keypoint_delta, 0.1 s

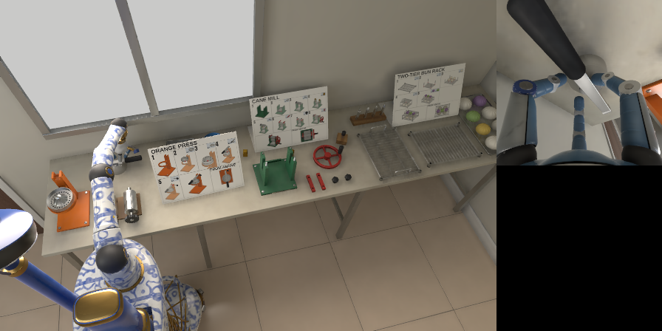R -664 1563 1112, -24 97 -6, -70 -22 -68, 43, tips 0 -30 146, 25 15 146, -25 14 147. Base. Camera 1621, 0 83 57, 100 0 0

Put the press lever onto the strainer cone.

R501501500496499498503502504t500503500i501500500m504498500 B500500500
